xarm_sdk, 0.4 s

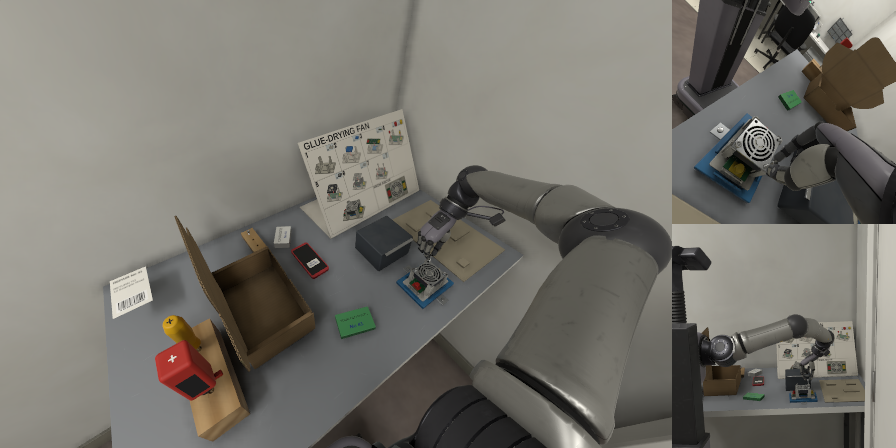R 379 -448 85, -7 -7 -100, -1 100 -7, 0, tips 13 30 104, 13 50 105, 6 37 61, -8 34 54. Base. Head -27 44. Camera 123 -41 595, 64 -33 -70, -46 -89 0
arm.set_servo_cartesian([379.2, -447.6, 85.3, -175.7, -3.7, -179.9])
arm.set_gripper_position(3)
arm.move_thumb(12.8, 30.3, 104.5)
arm.move_index(13.4, 49.8, 105.1)
arm.move_middle(5.7, 36.6, 60.7)
arm.move_ring(-8.3, 34.0, 53.5)
base.move(0.0, 0.0, 0.0)
head.move(-27.3, 44.1)

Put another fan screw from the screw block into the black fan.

arm.set_servo_cartesian([380.5, -446.5, 82.8, -175.7, -3.7, -179.9])
arm.set_gripper_position(6)
arm.move_thumb(13.0, 31.9, 103.7)
arm.move_index(13.6, 48.6, 104.4)
arm.move_middle(5.6, 36.5, 61.1)
arm.move_ring(-8.3, 33.9, 54.1)
